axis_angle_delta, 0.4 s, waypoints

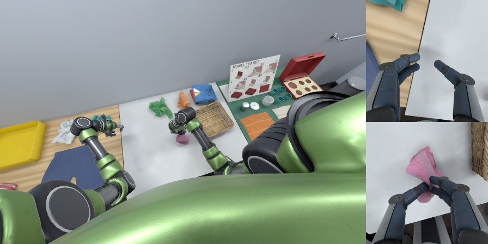R 388 -72 902, -1 -12 -99, -14 -98 12, 0, tips 0 -5 143, 12 12 145, -12 12 145. L 504 324 907, 14 0 -99, 18 -98 3, 28, tips 0 23 146, 12 -22 146, -12 -22 146. Base. Camera 92 -16 1682, 42 -12 -90, -27 -96 0

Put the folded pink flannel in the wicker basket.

right position: 0.9 -7.7 10.0; rotation: 0.10 -0.03 -1.00 25.3; thumb: 0.0 2.2 -1.3; index: 0.0 -1.8 -0.8; middle: 0.0 -1.8 -0.8
left position: 0.0 0.0 0.0; gripper: 2.8; thumb: 0.0 0.0 0.0; index: 0.0 0.0 0.0; middle: 0.0 0.0 0.0
base: 0.0 0.0 0.0
